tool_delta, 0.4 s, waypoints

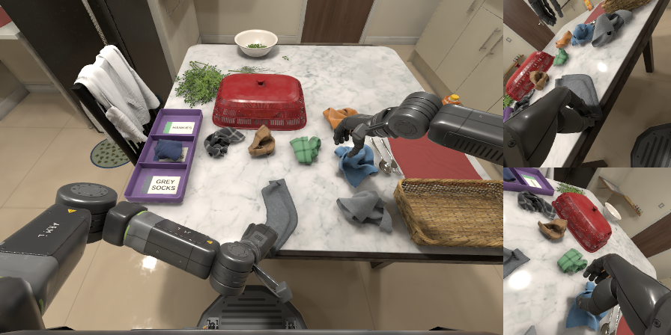R 271 483 436, 0 100 0, -34 0 94, 40, tips 15 20 124, 21 74 125, 4 74 125, -12 75 122, -28 77 109. L 35 628 182, 2 100 3, -53 4 -85, 0, tips 15 -41 126, 21 -54 127, 5 -53 125, -13 -47 122, -28 -49 110. Base. Head 0 52. Camera 644, 0 80 60, 100 0 0

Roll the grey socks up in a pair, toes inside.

R500500500501500500501t500500500i500500500m500499500r500499500l500499500 L497491492472499500501t505463482i498520491m500508496r500500500l500499500 B500500500 E499499
